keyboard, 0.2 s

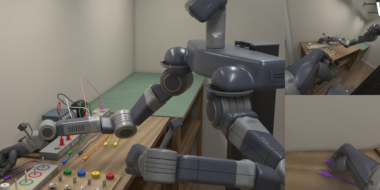R -537 667 1503, -32 76 -57, -87 0 49, 0, tips 17 36 124, 16 57 125, 6 45 63, -10 43 56, -22 42 51. L 30 439 1052, 39 56 73, 81 17 -56, 14, tips 15 -26 124, 15 -67 125, 7 -44 74, -10 -40 66, -21 -39 59. Base. Camera 681, 0 24 97, 100 0 0

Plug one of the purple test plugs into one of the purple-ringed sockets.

R> r18 q1 thumb -2 -8 5 index -2 8 5 L> x1
